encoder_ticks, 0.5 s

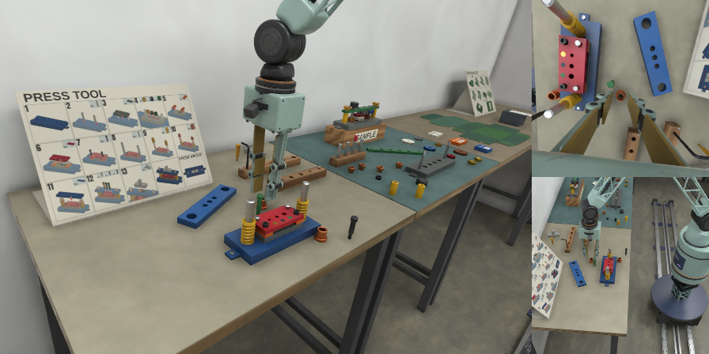R joints 8 36 108 0 36 -72, 751 -99 910, 0 0 -100, 90 -43 0, 40. Torso joints 73. Base. Camera 491 623 1292, 31 -85 -42, -92 -38 10
2137,2454,3279,2049,2461,1228,40,73,0,0,2048

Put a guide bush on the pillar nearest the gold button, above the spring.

2137,2466,3286,2048,2439,1228,40,73,0,0,2048
